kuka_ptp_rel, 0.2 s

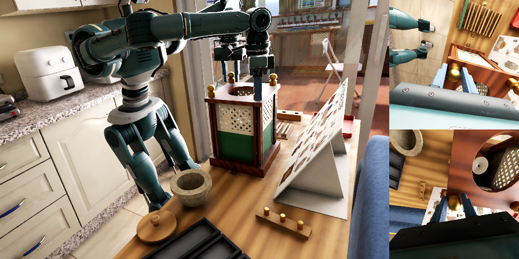R joints 101 13 -103 58 -75 87 21, 583 -87 285, 0 0 -100, -37 93 0, 34. L joints 112 26 -108 104 -73 78 -15, 425 75 285, 0 0 -100, 100 4 0, 34. Torso joints 440. Base. Camera 826 -792 536, -52 74 -43, 85 52 -12

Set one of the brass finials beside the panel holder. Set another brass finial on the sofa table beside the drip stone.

R: PTP_REL {A1 0.39, A2 -0.05, A3 -1.21, A4 0.07, A5 1.05, A6 -0.87, A7 23.70}
L: PTP_REL {A1 -1.55, A2 0.43, A3 1.65, A4 0.01, A5 -1.26, A6 1.23, A7 -23.46}
SET_torso({t1 1.0})
